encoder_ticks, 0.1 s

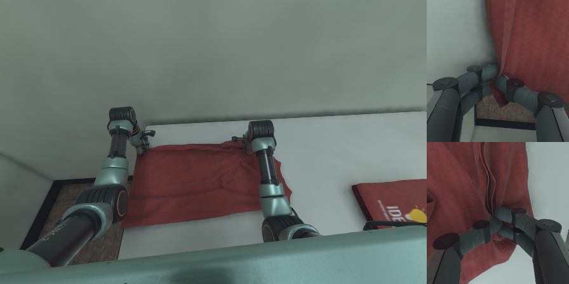R joints 11 -7 97 -8 -87 3, 555 -207 48, 35 -2 -94, 93 -7 35, 0, tips 0 -4 141, 12 4 143, -12 6 144. L joints 33 5 63 4 -95 -2, 597 278 28, 3 0 -100, -100 -1 -3, 0, tips 0 4 140, 12 -7 144, -12 -7 144. Torso joints 718. Base. Head -6 54. Camera 127 -7 710, 58 -6 -81, -10 -100 0
2172,1973,3151,1960,1059,2088,0,0,-4,141,12,4,143,-12,6,144,2428,2101,2765,2094,969,2027,0,0,4,140,12,-7,144,-12,-7,144,718,0,0,2048,1983,2667

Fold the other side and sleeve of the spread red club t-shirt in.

2159,1969,3182,1954,1052,2087,0,0,15,129,12,-9,136,-12,-11,135,2417,2104,2793,2098,960,2028,0,0,-13,130,12,10,136,-12,11,135,718,0,0,2048,1983,2667
